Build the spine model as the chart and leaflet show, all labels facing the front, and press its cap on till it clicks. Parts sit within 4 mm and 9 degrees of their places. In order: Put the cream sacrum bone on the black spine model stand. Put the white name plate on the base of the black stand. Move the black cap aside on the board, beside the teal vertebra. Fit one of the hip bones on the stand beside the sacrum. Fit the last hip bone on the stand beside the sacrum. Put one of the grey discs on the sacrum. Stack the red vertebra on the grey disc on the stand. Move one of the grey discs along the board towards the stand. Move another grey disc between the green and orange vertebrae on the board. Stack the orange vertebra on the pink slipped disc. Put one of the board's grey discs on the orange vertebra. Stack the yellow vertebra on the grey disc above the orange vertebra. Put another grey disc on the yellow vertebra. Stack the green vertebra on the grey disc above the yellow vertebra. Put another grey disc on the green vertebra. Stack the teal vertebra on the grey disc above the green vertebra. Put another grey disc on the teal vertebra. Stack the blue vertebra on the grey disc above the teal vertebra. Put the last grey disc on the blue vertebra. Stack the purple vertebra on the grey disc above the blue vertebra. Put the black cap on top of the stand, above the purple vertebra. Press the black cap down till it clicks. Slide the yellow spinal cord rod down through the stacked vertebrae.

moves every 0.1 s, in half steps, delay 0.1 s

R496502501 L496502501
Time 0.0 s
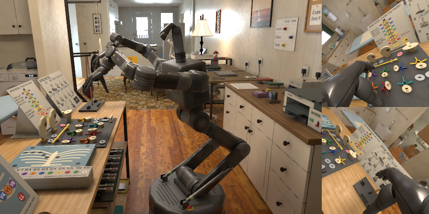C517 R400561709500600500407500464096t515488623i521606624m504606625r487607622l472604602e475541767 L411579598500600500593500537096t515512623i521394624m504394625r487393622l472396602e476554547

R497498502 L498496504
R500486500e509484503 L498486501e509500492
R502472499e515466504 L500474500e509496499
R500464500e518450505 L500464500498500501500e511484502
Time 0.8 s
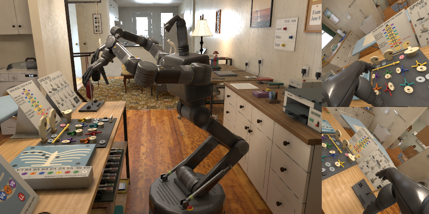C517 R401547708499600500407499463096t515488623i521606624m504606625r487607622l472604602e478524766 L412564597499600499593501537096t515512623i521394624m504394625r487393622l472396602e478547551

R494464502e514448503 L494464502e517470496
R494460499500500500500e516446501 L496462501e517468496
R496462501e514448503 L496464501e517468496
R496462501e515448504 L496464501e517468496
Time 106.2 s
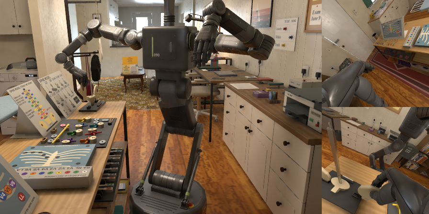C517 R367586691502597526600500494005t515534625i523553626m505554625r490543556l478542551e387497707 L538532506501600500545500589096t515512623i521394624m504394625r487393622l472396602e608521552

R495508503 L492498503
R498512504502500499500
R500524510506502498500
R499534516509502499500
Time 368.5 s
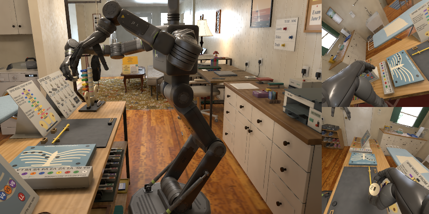C517 R372558639538592488470500405032t515523624i523569625m505571625r490543556l478542551e418531703 L432535499502600497596499529096t515512623i521394624m504394625r487393622l472396602e512522476

R476436588500464500500e507446527
R479448571500472500500e509458528
R481466547500482500500
R483482529500490500500
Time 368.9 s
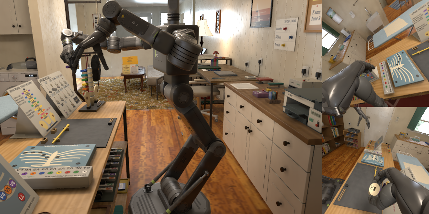C517 R370547654539592495489499401032t515523624i523569625m505571625r490543556l478542551e415523700 L432535499502600497596499529096t515512623i521394624m504394625r487393622l472396602e512522476

R484490516500494500500t501520495i499490498m501489497 L496500498500500500500
R486498507t500515496i499493498m501491497
hold
hold
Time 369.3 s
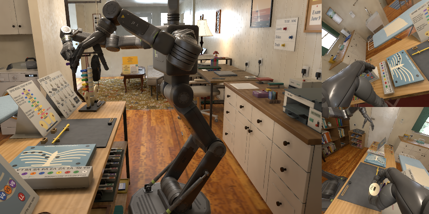C517 R369545657539592496492499400033t515523624i524569625m506571625r490543556l478542551e415521699 L432535499502600496596499529096t515512623i521394624m504394625r487393622l472396602e512522476

hold
hold
B499497500
R487502502500500500500 B497489500
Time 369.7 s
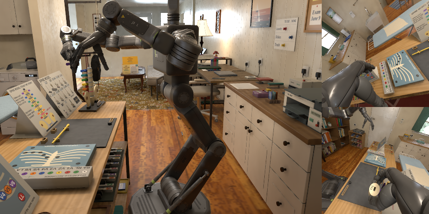C517 R369545657539592497492500400033t515522624i524569625m506571625r490543556l478542551e415521700 L432535499502600497596499529096t515512623i521394624m504394625r487393622l472396602e512522476

B494477500
B490465500
R486504515 L492494513 B487455499
B485448499
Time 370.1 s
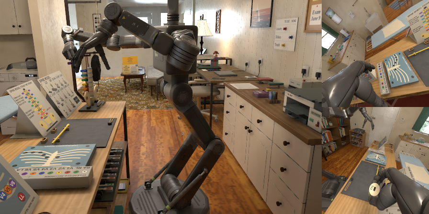C517 R369545672539592497492500400033t515522624i524569625m506571625r490543556l478542551e415521715 L431535513502600497596499528096t515512623i521394624m504394625r487393622l472396602e511522491

B484443500
Rt502516497m500492498 B484442500
B484444500
B486449500
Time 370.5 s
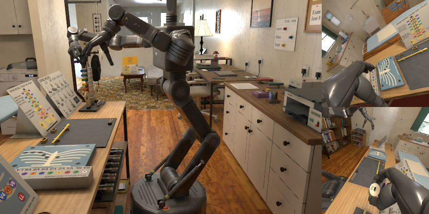C517 R366547703540591496492499400033t515523624i524569625m506571625r490543556l478542551e415521741 L427535545503600496596498528096t515512623i521394624m504394625r487393622l472396602e512522517

B489454500
R522484480 B490464500
R520492484 B493477499
R508500487502498499500 B497489498
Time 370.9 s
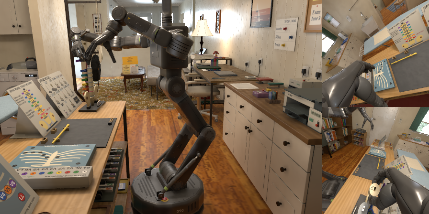C517 R370544717538592496492499400033t515523624i524569625m506571625r490543556l478542551e416521761 L432533558502600496596500528096t515512623i521394624m504394625r487393622l472396602e518520533

hold
hold
hold
hold
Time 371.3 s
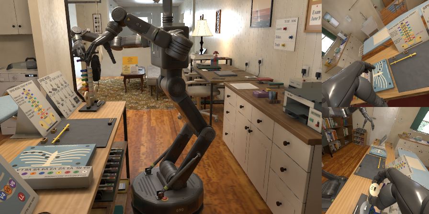C517 R368545715540592497492500400033t515523624i524569625m506571625r490543556l478542551e415521761 L429535556503600497596498529096t515512623i521394624m504394625r487393622l472396602e516521534

R503502508 L503498508
hold
hold
hold
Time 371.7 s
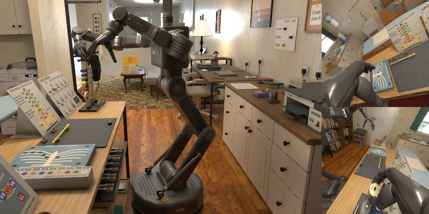C517 R369545717540592497492500400033t515523624i524569625m506571625r490543556l478542551e416522762 L430534558502600496596499528096t515512623i521394624m504394625r487393622l472396602e516521534

R497502495 L497506492500500500500
hold
hold
hold
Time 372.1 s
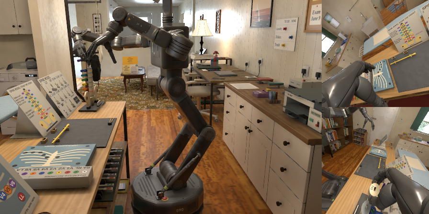C517 R369545716540592497492500400033t515523624i524569625m506571625r490543556l478542551e416522762 L430534557502600496596499528096t515512623i521394624m504394625r487393622l472396602e517521534

hold
R496502501
R497504507
R500506522
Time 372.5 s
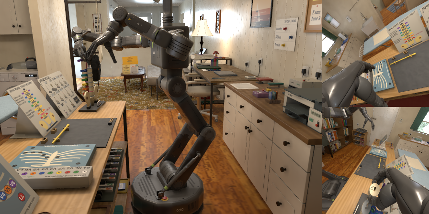C517 R369545717540592497492500400033t515523624i524569625m506571625r490543556l478542551e416522763 L430534557502600496596499528096t515512623i521394624m504394625r487393622l472396602e517521534

R503508537499498503500
R502506535
R503504525
R500504510
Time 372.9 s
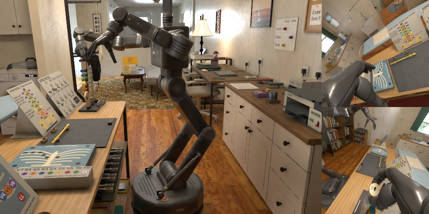C517 R370546725538592497493499400033t515523624i524569625m506571625r490543556l478542551e419522767 L430534558502600496596499528096t515512623i521394624m504394625r487393622l472396602e517521534

R497504502500500500500
R496508498
R496514498
R497524499
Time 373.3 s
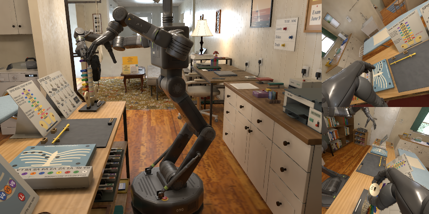C517 R370548725538592497493499400033t515523624i524569625m506571625r490543556l478542551e419523767 L430534557502600496596499529096t515512623i521394624m504394625r487393622l472396602e517521534

R497528499
R496522498
R495514496
R497508495
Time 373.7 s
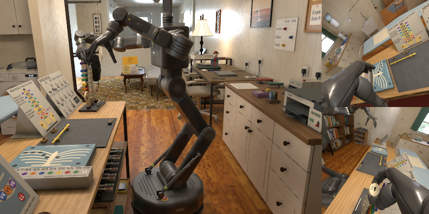C517 R370552725538592497493499400033t516523624i524569625m506571625r490543556l478542551e420525768 L430534558502600496596499528096t515512623i521394624m504394625r487393622l472396602e517521534

hold
hold
R496502498t501516496i499494499m500491497
hold
hold
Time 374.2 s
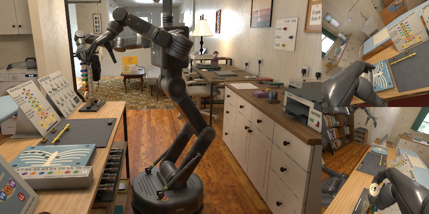C517 R370552725538592497493499400033t516523624i524569625m506571625r490543556l478542551e420525768 L430534558502600496596499529096t515512623i521394624m504394625r487393622l472396602e517521534

hold
R497500495
hold
hold
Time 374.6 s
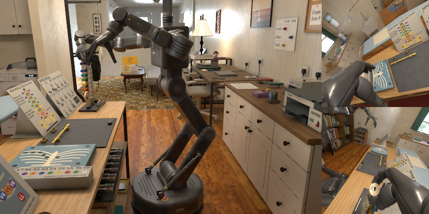C517 R370552725538592497493499400033t516523624i524569625m507571625r490543556l478542551e420525768 L430534558502600496596499528096t515512623i521394624m504394625r487393622l472396602e517521534

hold
R497506495
R495512493
R494520495
R495526496t501519495i499493499m500490497
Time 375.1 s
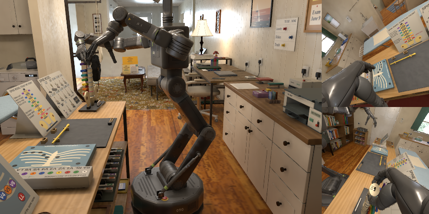C517 R370554725538592497493499400033t516522624i524569625m507570625r490543556l478542551e420525767 L430534558502600496596499528096t515512623i521394624m504394625r487393622l472396602e517521534

R497522495t500522494i498491498m500489496
R495514496t500525493i498490498m499488496
hold
hold
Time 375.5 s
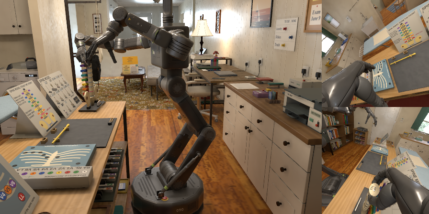C517 R371556725538592497493499400032t516522624i523568625m506570625r490543556l478542551e420527768 L430534558502600496596499528096t515512623i521394624m504394625r487393622l472396602e517521534

Rt500521494m500492497
Rt500518496i499497500
Rt499502501i499512503m499481485r500500501
Rt499483502i495528501m499474469r500499504l501499502
Rt499468499i493534498m499475457r500498507l501499503
Ri495524496m501479458r500498508l501498504
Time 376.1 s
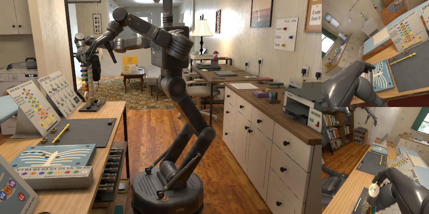C517 R370556724538592496493499400046t516511626i521587628m505557609r490542558l478541552e419527767 L430535557502600496596499529096t515512623i521394624m504394625r487393622l472396602e517521534

Rt500482497i496512497l501498506
Rt500493498r500499503
Rm501500497r500500502l500499504
hold
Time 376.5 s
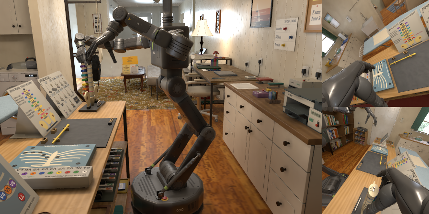C517 R370556725538592496493499400071t515489623i515606624m506543575r490540565l479539559e420527768 L430534558502600496596499528096t515512623i521394624m504394625r487393622l472396602e517521534

Rl500500501
hold
hold
hold
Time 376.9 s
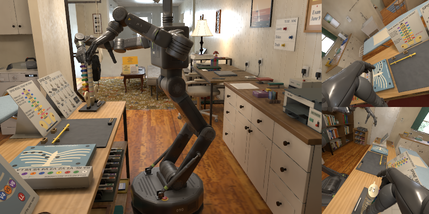C517 R370556725538592497493499400072t515488623i515606624m506544574r490540566l479539560e420527768 L430534557502600496596499529096t515512623i521394624m504394625r487393622l472396602e517521534

hold
R498494497
R495484496
R483464497
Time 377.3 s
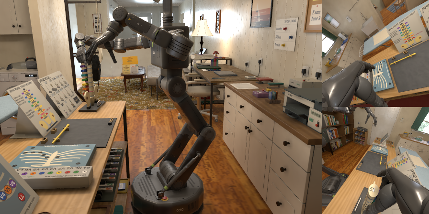C517 R370554725538592497493499400072t515488623i515606624m506544574r490540566l479539560e420526767 L430534558502600496596499528096t515512623i521394624m504394625r487393622l472396602e517521534

R474450491500502500500t500507502i500492502
R477454463500508500500t500513502i500486502
R484472428500516500500t500515501i500484501e503490508
R497490397501526502500t500511500i500488500e513504522
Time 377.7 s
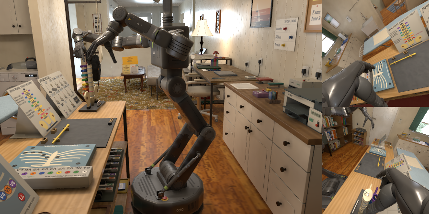C517 R367546720538592495489499401058t515497625i515595626m506544574r490540566l479539560e416522762 L430534557502600496596499528096t515512623i521394624m504394625r487393622l472396602e517521534

R509506377501534502500t500508499i500490500e523516533
R525530375500538500500t500510500i500488500
R539548378500542500500t500512500i500488500
R548568391501544502500t500512500i500489500
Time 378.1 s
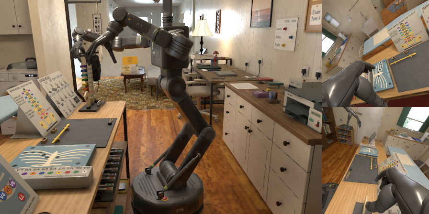C517 R370548695535593487465500406038t515509625i515580626m506544574r490540566l479539560e418526764 L430534557502600496596499529096t515512623i521394624m504394625r487393622l472396602e517521534

R555580401499546503500t500510500i500495500
R559590410498546501500t500499500i500497500
R561592416500546500500t500508499i501488498m500500498r500500498l500501498
R564598417500548500500t500502500i500499500m499500500r501500500l500501500
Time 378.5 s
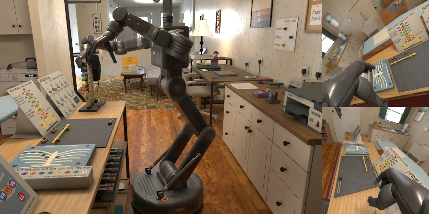C517 R382565675528593477437500423025t515518625i515572626m506543574r490540566l479539560e421533767 L430534558502600496596499528096t515512623i521394624m504394625r487393622l472396602e517521534

R565596418501546502500t500507499i500494499r500500499
R567596417500546500500t499500500i499505501m500500501r500500501l500500501
R562594418500546500500
R562596418499546503500
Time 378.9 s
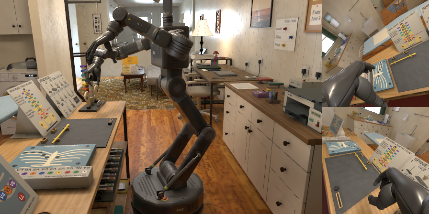C517 R398587655518594470413501451019t515523624i515570626m506543574r490540566l478540560e420547757 L430534557502600496596499529096t515512623i521394624m504394625r487393622l472396602e516521534

R561594419499546503500t500499500e523592431
R564596417501544502500e531594418
R561592419503540501500e540590414
R555586428503536501500e548578423
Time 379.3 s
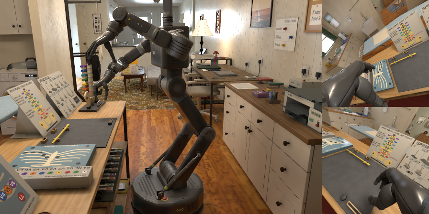C517 R410604640508594466403500477020t515522624i515571626m506543574r490540566l478539560e425567735 L430534557502600496596499528096t515512623i521394624m504394625r487393622l472396602e516521534

R547574438501530502500e548560435
R536558453500520500500
R522540468500512500500
R512524482502508499500
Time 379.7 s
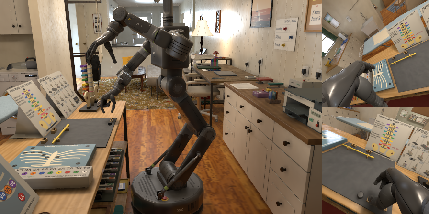C517 R419618629502594465400500496021t515522624i515571626m506543574r490540566l478539560e433576722 L430534557502600496596499528096t515512623i521394624m504394625r487393622l472396602e516521534

R505512489
hold
hold
R498504497
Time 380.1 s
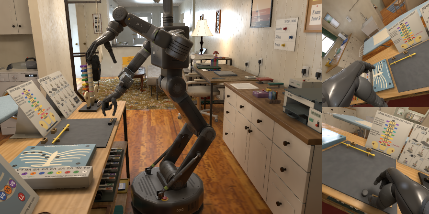C517 R420620627501594466400501499021t515522624i515571626m506543574r490540566l478539560e434577720 L430534558502600496596499528096t515512623i521394624m504394625r487393622l472396602e516521534

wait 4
R499506496
hold
hold
hold
R499506496
R499514491501500502500
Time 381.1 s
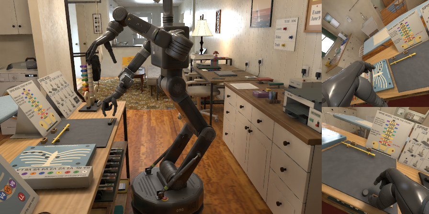C517 R420620627501594466400501499021t515522624i515571626m506543574r490540566l478539560e435577720 L430534558502600496596499528096t515512623i521394624m504394625r487393622l472396602e516521534

R500528478
R501542470
R502546472
R502542482t500503500i500496500e511508505
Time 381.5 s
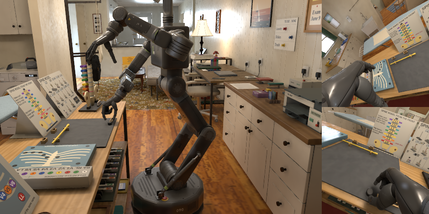C517 R421627623500594466400500499021t515522624i515571626m506543574r490540566l478539560e437579715 L430534557502600496596499528096t515512623i521394624m504394625r487393622l472396602e516521534

R500528490t500505500i500494500
R497516495i500494499
R498510497t500504500i500493499
Rt500504500i500494500
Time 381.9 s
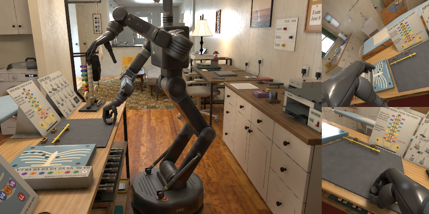C517 R421631622500594466400500499012t515527624i515564625m506543574r490540566l478539560e438580714 L430534558502600496596499528096t515512623i521394624m504394625r487393622l472396602e516521534

Ri500496500
Rt501506498i501495498
Rt502519494i503482493m500500497r500500497l501500498
Rt503531488i505472487
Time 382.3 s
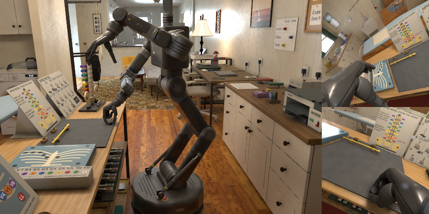C517 R421631622500594466400500499009t515529624i515562625m506544573r490540565l479540559e438580714 L430534557502600496596499528096t515512623i521394624m504394625r487393622l472396602e516521534

Rt504533486i506470485m500500497r500500497l501500497
Rt504533486i506469485m500500497r500500497
R498502497m500500497r500500497l501500498
R498496497m500500497r500500497l501500498
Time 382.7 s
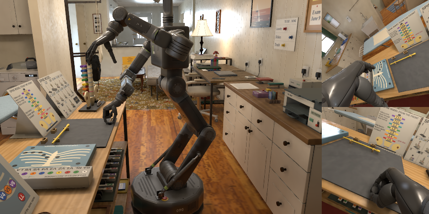C517 R421631622500594466400500499008t514530624i515561625m507544569r490540561l479540556e438580714 L430534558502600496596499528096t515512623i521394624m504394625r487393622l472396602e516521534

R496486501m500500497r500500497l500500498
R490466514500502500500
R481448533500506500500m500500497r500501497l500500498
R470432555500510500500e475482566
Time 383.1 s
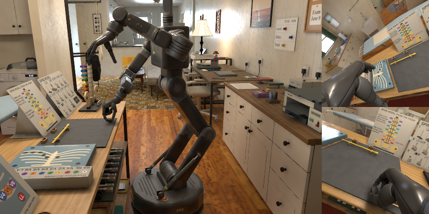C517 R418621627499594466400500502008t514530624i515561625m507544566r490540558l479540553e436578718 L430534557502600496596499528096t515512623i521394624m504394625r487393622l472396602e516521534

R461422573500514500500m500500497l500501498e470474579
R458418580500516500500e474472581
R458418583502518499500m500501498r499501499l500501499e478470581
R458418583502518499500e481468581
